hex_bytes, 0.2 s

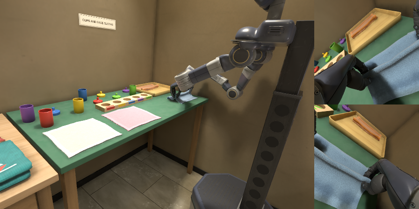R 303 376 1476, 0 100 -5, -77 3 64, 4, tips 15 35 125, 21 54 126, 4 53 126, -12 47 121, -28 50 110. L 177 375 1318, 5 100 1, 77 -3 -64, 5, tips 15 -34 124, 21 -54 126, 4 -54 126, -12 -48 122, -28 -50 109. Base. Camera 417, 2 33 94, 100 -7 0

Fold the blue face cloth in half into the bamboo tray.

8107F070D7CE7FE7FEFFF800800800800800800800800800800800800800800800805804706832802802FFF80380980D800800800800800800800800800800800800800800800
